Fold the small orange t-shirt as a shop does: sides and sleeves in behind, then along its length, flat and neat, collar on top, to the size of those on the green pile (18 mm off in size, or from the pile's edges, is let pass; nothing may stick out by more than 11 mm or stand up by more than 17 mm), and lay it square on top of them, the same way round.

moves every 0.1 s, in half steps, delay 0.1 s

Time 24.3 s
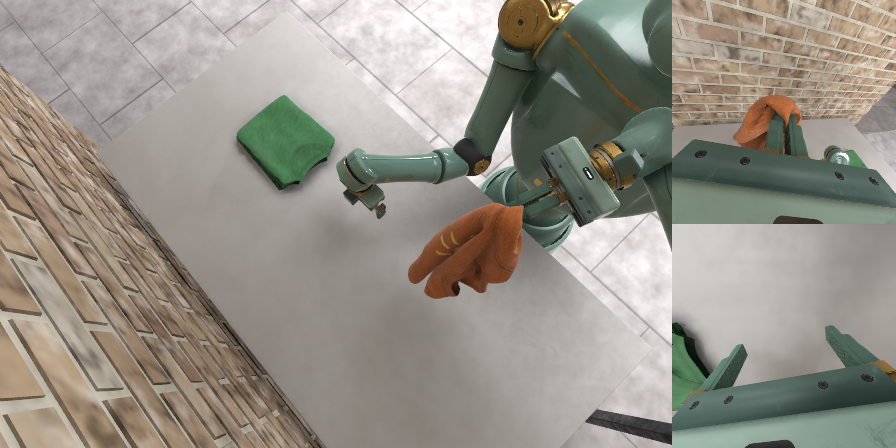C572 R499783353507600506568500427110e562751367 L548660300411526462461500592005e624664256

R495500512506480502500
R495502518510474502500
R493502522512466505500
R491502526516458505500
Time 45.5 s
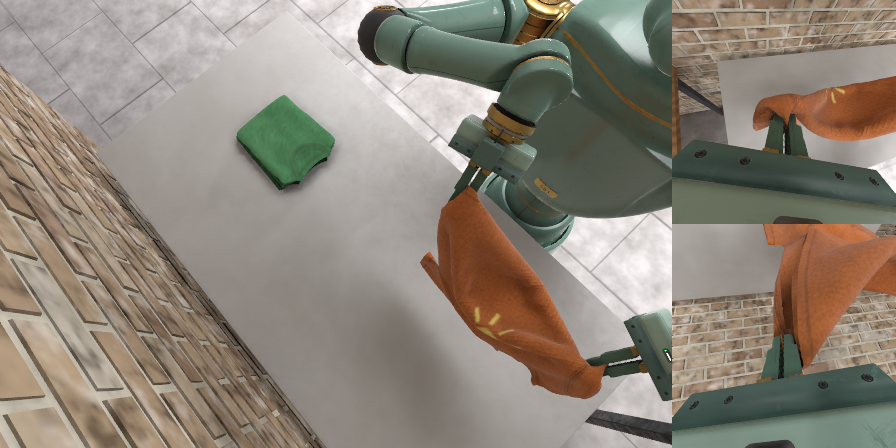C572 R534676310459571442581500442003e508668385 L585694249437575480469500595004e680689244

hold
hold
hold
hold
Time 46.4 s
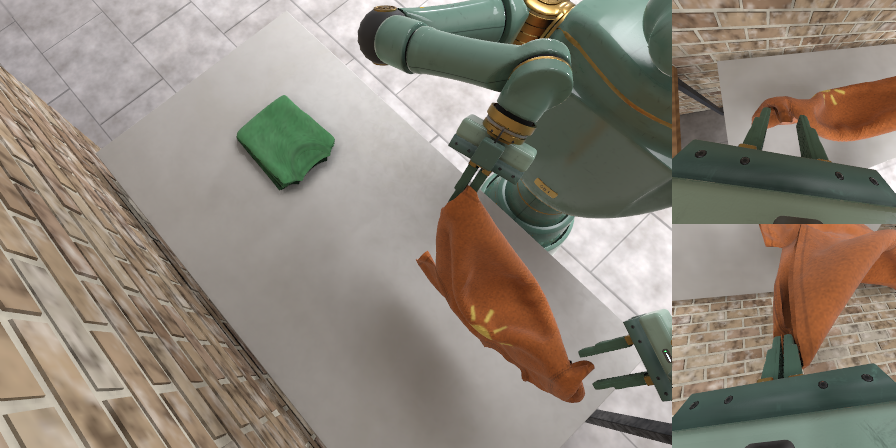C572 R534676310459571442581500442003e508668385 L585694248437575480469500595044e680689244

hold
hold
L500500500
hold
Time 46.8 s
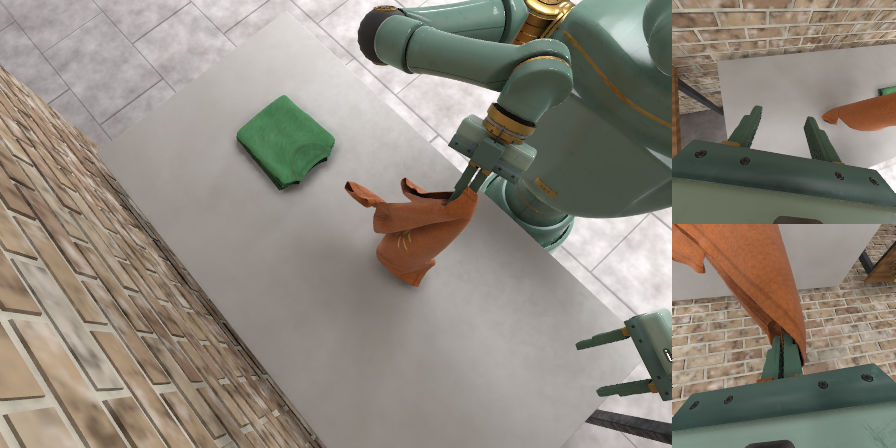C572 R534676310459571442581500442003e508668385 L585694249437575480469500595060e680689244

hold
hold
hold
hold
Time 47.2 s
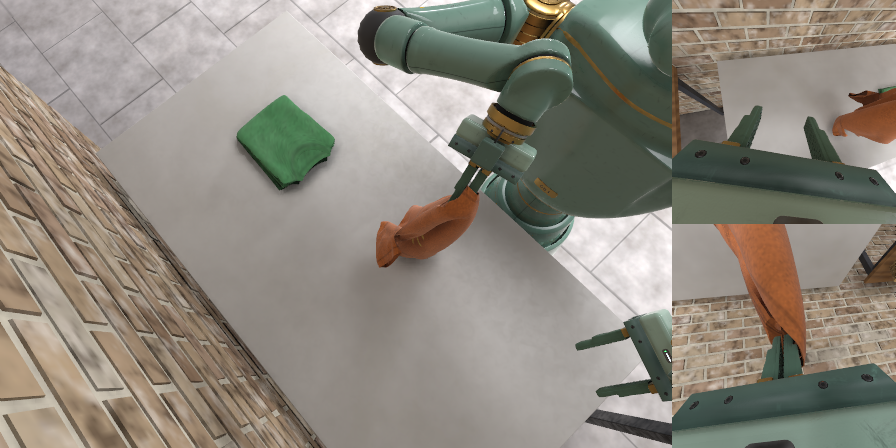C572 R534676310459571442581500442003e508668385 L585694248437575480469500595060e680689244

L508508502498506504506
L516520505498512508517
L522534509497518512500
L521544513497524514503
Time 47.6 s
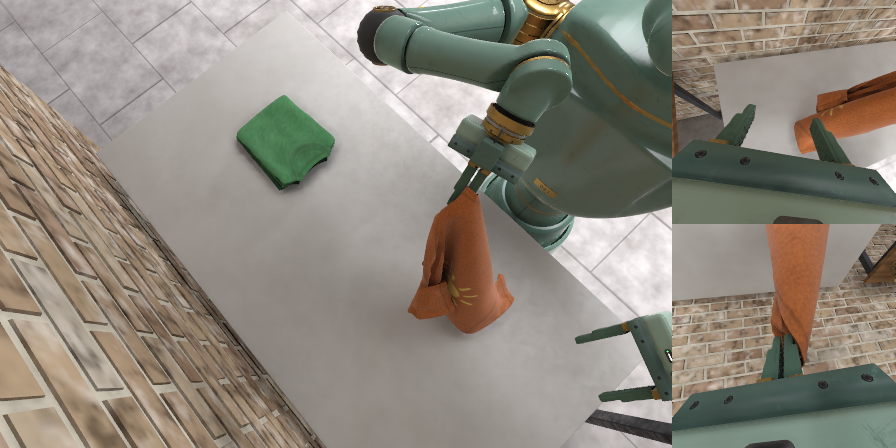C572 R534676310459571442581499442003e508668385 L587697249433572482475500597077e684691245

L517548517497524514500
L513548523499522514500
L507550528501520516500
L503552534501520516500
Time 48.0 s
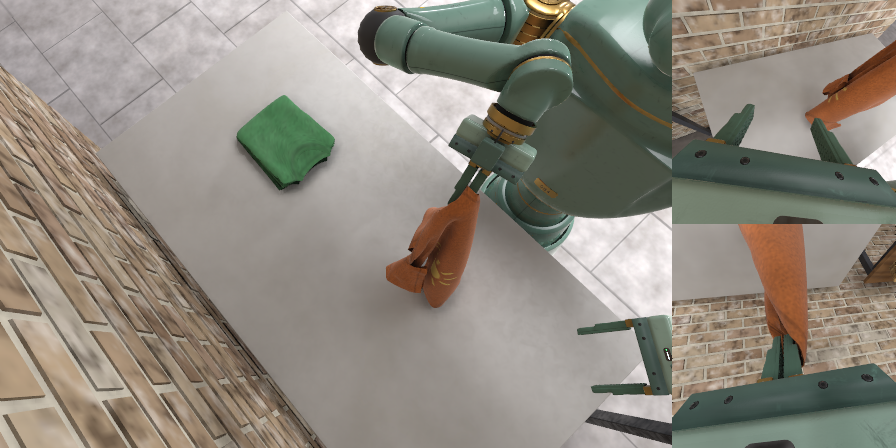C572 R534676310459571442582499442003e508668385 L590707253424565493491500600080e699693251

L494552542501520514500
L488552548501520514500
L482554553501520514500
L478556557499520514500
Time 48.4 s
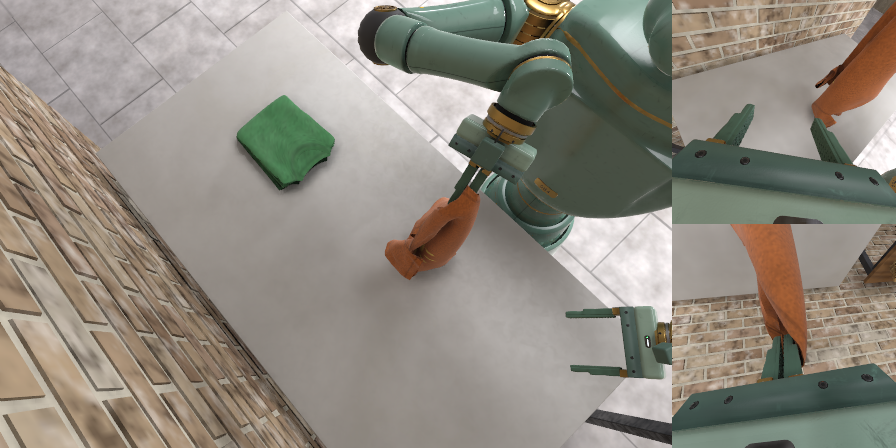C572 R534676310459571442581500442003e508668385 L588718261418557505505499600080e705692255

L473552559499518512500
L472546555501516512500
L474536547502512510500
L480526535502508506500
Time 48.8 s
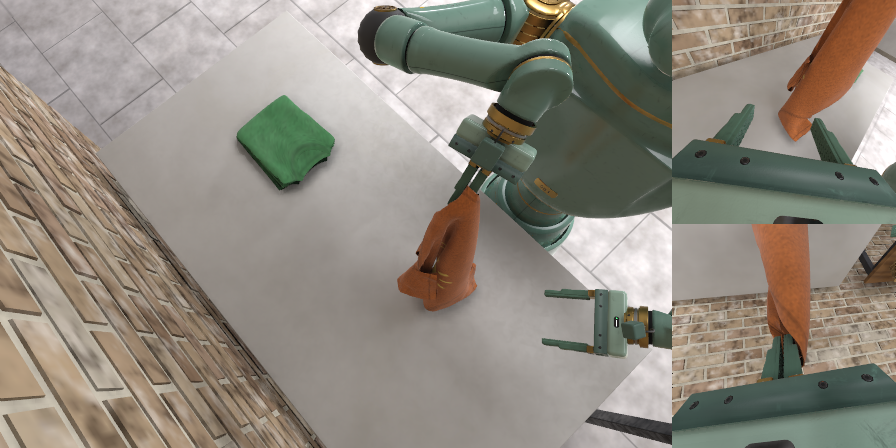C572 R534676310459571442581500442003e508668385 L582729273414549516518500598080e702700254

L491514520
L498504508500502500500
hold
hold
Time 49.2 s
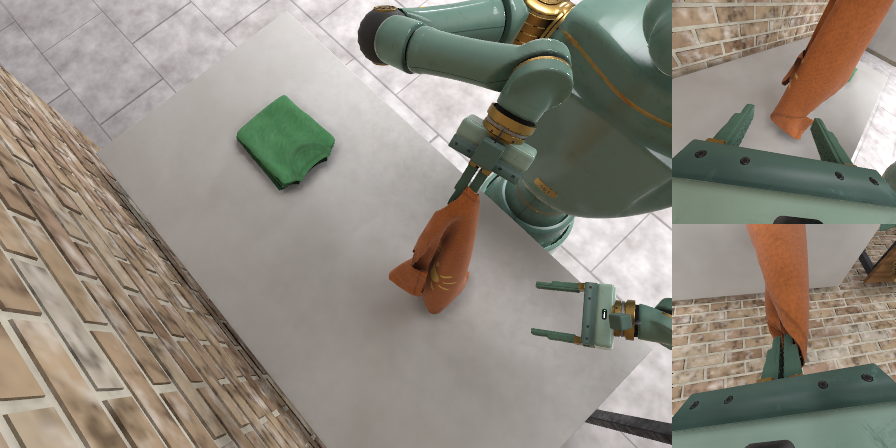C572 R534676310459571442581500442003e508668385 L580732276414547519521500598080e699705254

hold
hold
hold
hold
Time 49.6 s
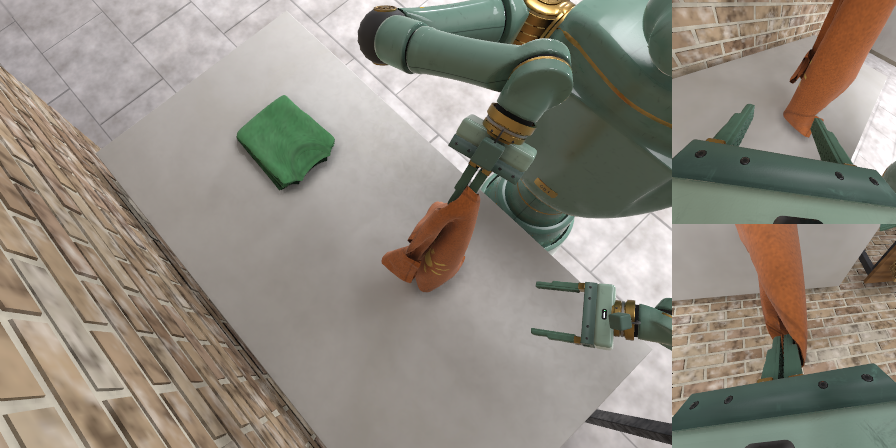C572 R534676310459571442581500442003e508668385 L580732276414548519521500598080e699705254

hold
hold
hold
hold
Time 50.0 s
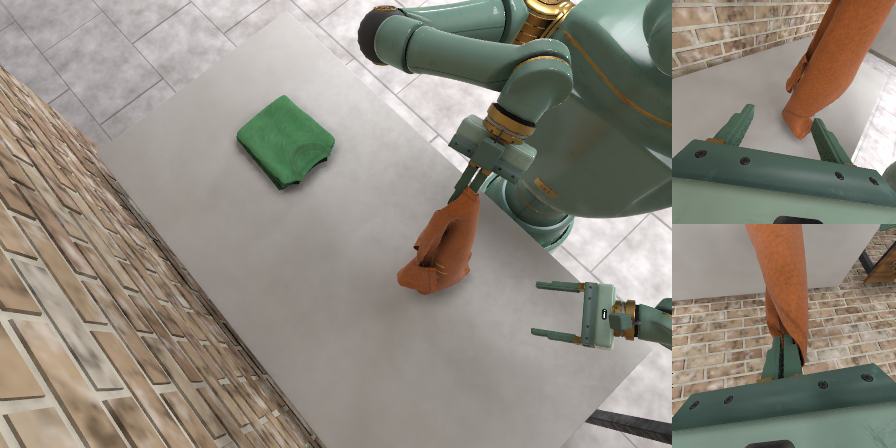C572 R534676310459571442581500442003e508668385 L580732276414548519521500598080e699705254

hold
hold
hold
hold
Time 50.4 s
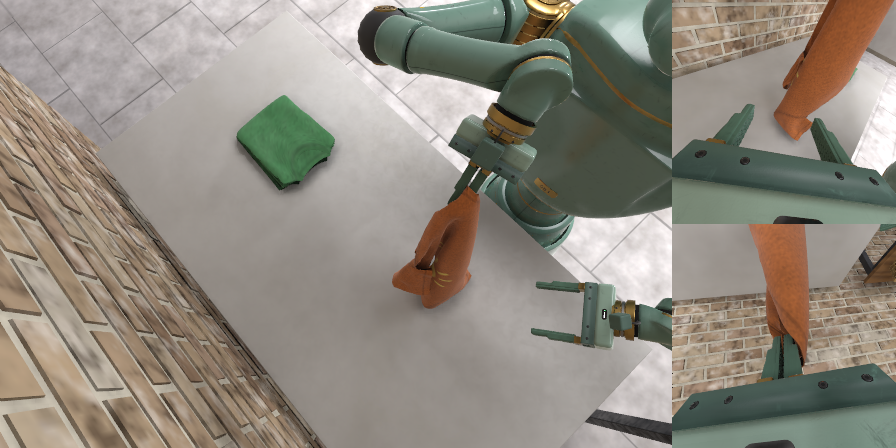C572 R534676310459571442581500442003e508668385 L580732276414548519521500598080e699705254

hold
hold
hold
hold
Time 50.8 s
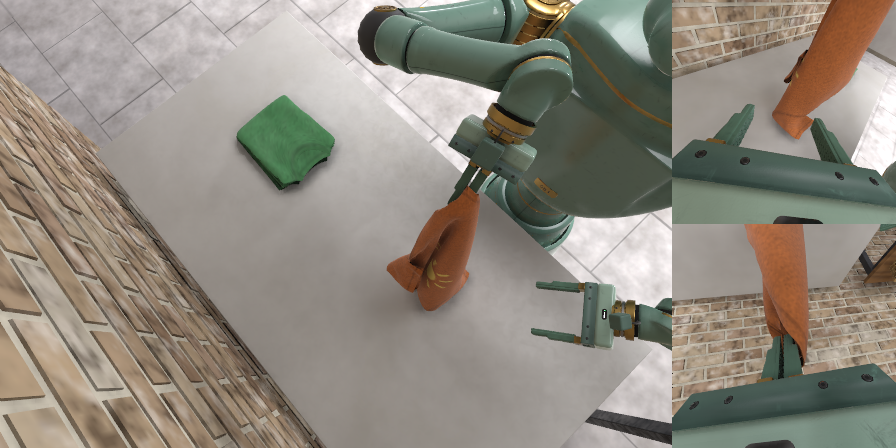C572 R534676310459571442581500442003e508668385 L580732276414548519521500598080e699705254

hold
hold
hold
hold
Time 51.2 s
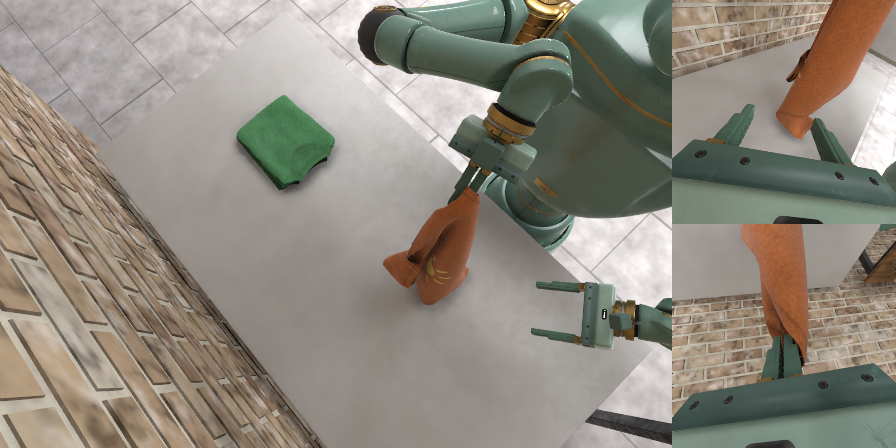C572 R534676310459571442581500442003e508668385 L580732276414548519521500598080e699705254

hold
hold
hold
hold
